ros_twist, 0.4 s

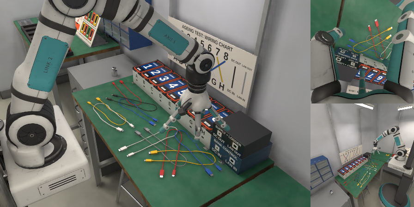R 545 -80 241, -2 0 -100, 45 89 -1, 128, tips 0 -73 147, 111 -36 131, 42 57 147, -42 57 147, -111 -36 131. Base. Camera 50 -676 861, 41 71 -57, 86 -51 -1

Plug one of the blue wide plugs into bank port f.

twist: {linear: {x: 0.022, y: -0.018, z: -0.053}, angular: {x: 0.00, y: 0.01, z: -0.32}}
gripper: {position: 0.114}
thumb: {thumb_x: 0.000, thumb_y: 0.013, thumb_z: 0.000}
index: {index_x: 0.000, index_y: 0.000, index_z: 0.000}
middle: {middle_x: -0.009, middle_y: -0.012, middle_z: 0.000}
ring: {ring_x: 0.009, ring_y: -0.012, ring_z: 0.000}
little: {little_x: 0.000, little_y: 0.000, little_z: 0.000}
cmd_vel: {linear: {x: 0.000, y: 0.000}, angular: {z: 0.000}}
